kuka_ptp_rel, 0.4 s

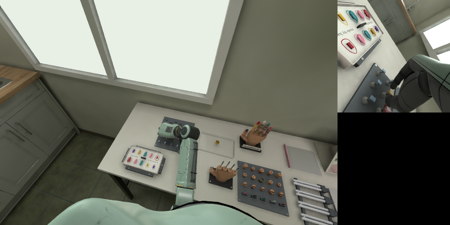R joints -33 10 97 37 -77 -84, 470 398 45, 33 22 -92, -35 93 10, 7, tips 20 38 148, 21 76 150, 8 53 90, -13 48 80. Torso joints 669. Base. Head 41 49. Camera 89 52 847, 50 44 -75, 66 -75 0

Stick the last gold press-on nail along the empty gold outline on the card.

PTP_REL {A1 0.02, A2 -0.01, A3 -0.45, A4 0.08, A5 0.36, A6 -0.30}
GRIP(6.6)
SET_index({index_x 0.1, index_y -1.4, index_z -0.5})
